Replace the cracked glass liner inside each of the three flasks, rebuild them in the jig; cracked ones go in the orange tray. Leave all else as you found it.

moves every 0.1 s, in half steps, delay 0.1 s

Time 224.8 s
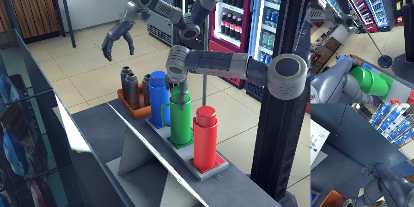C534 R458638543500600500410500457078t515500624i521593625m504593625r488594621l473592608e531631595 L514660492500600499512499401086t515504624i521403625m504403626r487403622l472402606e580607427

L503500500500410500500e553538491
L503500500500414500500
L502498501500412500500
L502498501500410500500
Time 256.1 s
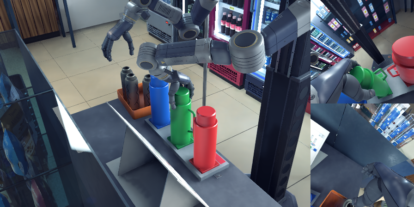C534 R458638544500600500410500457078t515500624i521593625m504593625r488594621l473592608e531631595 L514662492500600501418501443070t527494624i517409625m502410625r488416622l472414609e559598451

L504452501500482500500t494514499i501492501m501489500r500489500l500493498
L504438498500474500500t491509500i503492500m502493500r500492500l500494498
L504430491500470500500t492511500i503491499m502489500r500488500l500491496
L507430480500468500500t495504501i503495499m501495500l500492497
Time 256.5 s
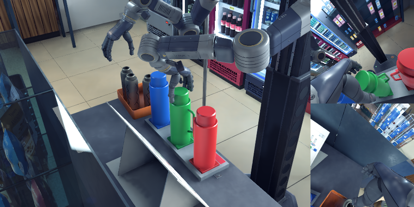C534 R458638543500600500410500457078t515500624i521593625m504593625r488594621l473592608e531631595 L514652492500600500426500433090t521505624i518399626m503401626r488406622l473410609e560595445

L511438464500468500500t497502500i502497499m500499500e530482445
L515448449500468500500i501502500l499494497
L516452440500466500500
L516454440501468498500
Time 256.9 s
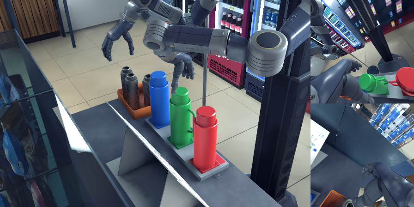C534 R458638544500600500410500457078t515500624i521593625m504593625r488594621l473592608e531631595 L516639484500600499445499417096t516509624i521397625m504398626r488398622l473401605e567591433

L515458444501470498500t499499501
L513462451500472500500e538488461
L511470464500480500500
L508480476500486500500
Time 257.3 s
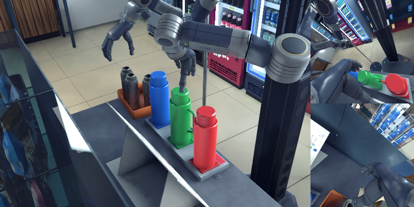C534 R458638543500600500410500457078t515500624i521593625m504593625r488594621l473592608e531631595 L518629472500600500466500406095t515508624i521399625m504398626r488398622l472399604e576590422

L507492487
hold
L503500500
hold
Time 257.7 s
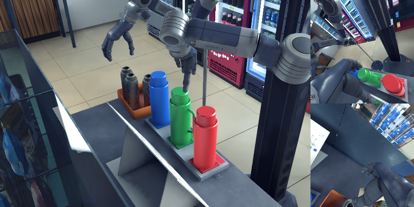C534 R458638543500600500410500457078t515500624i521593625m504593625r488594621l473592608e531631595 L519627468500600500472500404094t515507624i521399625m504398626r488398622l472399604e579589420

hold
hold
L502498501
hold
hold
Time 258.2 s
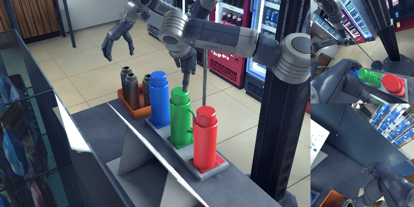C534 R458638543500600500410500457078t515500624i521593625m504593625r488594621l473592608e531631595 L519627469500600500472500404094t515507624i521399625m504398626r488398622l472399604e579589420

L504498501
hold
hold
hold
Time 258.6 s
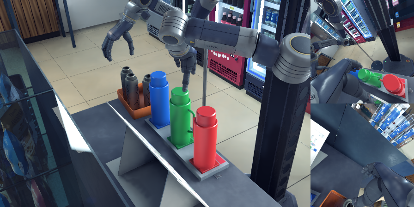C534 R458638543500600500410500457078t515500624i521593625m504593625r488594621l473592608e531631595 L519627469500600500472500404094t515507624i521399625m504398626r488398622l472399604e578589420

hold
hold
hold
hold
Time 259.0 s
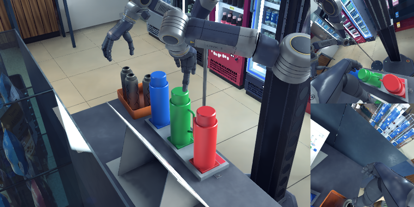C534 R458638543500600500410500457078t515500624i521593625m504593625r488594621l473592608e531631595 L519627469500600500472500404094t515507624i521399625m504398626r488398622l472399604e579589420

done
